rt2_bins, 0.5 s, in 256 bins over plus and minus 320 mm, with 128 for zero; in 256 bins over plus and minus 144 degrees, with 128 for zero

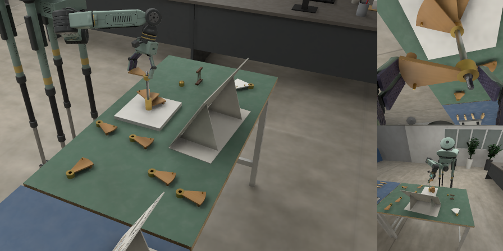R 718 -107 189, -5 -37 -93, 99 -13 0, 104. Base. Camera 1643 -1233 947, -42 70 -58, 85 52 1

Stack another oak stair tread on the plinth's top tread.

0 128 128 95 128 128 128 57 128 128 128
